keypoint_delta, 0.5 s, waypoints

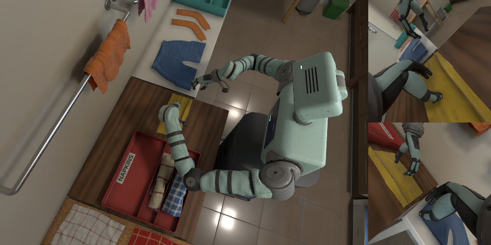R 152 932 574, -18 98 1, -98 -18 6, 25, tips 13 20 104, 18 58 106, 3 58 106. L 38 980 446, 0 100 0, -26 0 -97, 47, tips 13 -9 104, 18 -69 105, 4 -70 105. Base. Camera 1024, 8 92 37, 100 -8 0

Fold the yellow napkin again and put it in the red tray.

R500500500505501499496499500t500500500m500500500 L499530503495500495506501501t500500500i500500500m500500500 B500500500
